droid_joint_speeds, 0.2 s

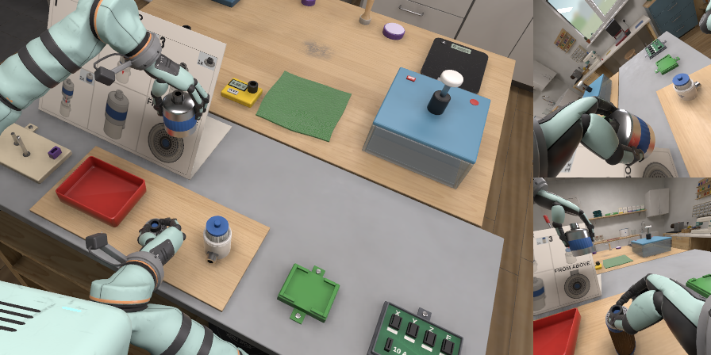R joints 54 -2 -57 113 28 -126 167, 428 154 102, 44 69 -57, 84 -54 0, 7, tips 13 26 104, 13 54 105, 6 36 57. L joints 81 57 -37 74 -114 100 121, 599 215 207, 0 0 -100, -47 88 0, 52, tips 13 -7 105, 17 -72 105, 4 -72 105. Torso joints 219. Base. Camera 126 -155 778, 58 22 -78, 47 -88 10

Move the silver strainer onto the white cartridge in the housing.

[0.00, -0.01, 0.02, 0.01, 0.01, -0.03, -0.01, 1.00, 0.000, 0.000, 0.000, 0.000, -0.005, 0.000, 0.000, 0.000, 0.000, 0.00, 0.00, 0.00, 0.00, 0.00, 0.00, 0.00, 0.54, 0.000, 0.000, 0.000, 0.000, 0.000, 0.000, 0.000, 0.000, 0.000, 0.000, 0.000, 0.000, 0.00]
